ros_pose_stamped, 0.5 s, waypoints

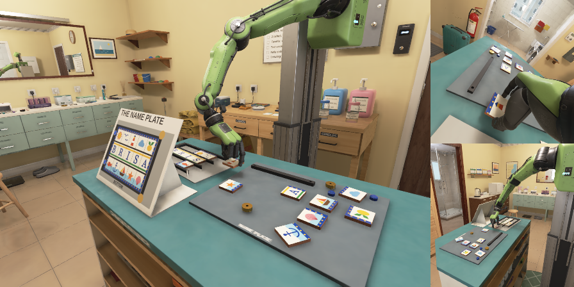R 63 -582 59, 0 8 -100, 99 13 1, 33, tips 15 14 124, 15 79 125, 7 45 63, -10 43 55. Base. Camera 643 -1029 367, -80 51 -32, 55 83 -3
pose: {position: {x: 0.0629, y: -0.5821, z: 0.0595}, orientation: {x: -0.657, y: -0.753, z: -0.030, w: 0.027}}
gripper: {position: 0.0334}
thumb: {thumb_x: 0.0150, thumb_y: 0.0138, thumb_z: 0.1242}
index: {index_x: 0.0147, index_y: 0.0793, index_z: 0.1252}
middle: {middle_x: 0.0067, middle_y: 0.0451, middle_z: 0.0631}
ring: {ring_x: -0.0099, ring_y: 0.0430, ring_z: 0.0554}
base: {forward: 0.0000, left: 0.0000, turn_left: 0.000}

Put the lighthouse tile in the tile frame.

pose: {position: {x: -0.0182, y: -0.5602, z: 0.0709}, orientation: {x: -0.619, y: -0.783, z: -0.047, w: 0.035}}
gripper: {position: 0.0180}
thumb: {thumb_x: 0.0150, thumb_y: 0.0219, thumb_z: 0.1234}
index: {index_x: 0.0156, index_y: 0.0702, index_z: 0.1244}
middle: {middle_x: 0.0067, middle_y: 0.0448, middle_z: 0.0634}
ring: {ring_x: -0.0099, ring_y: 0.0426, ring_z: 0.0557}
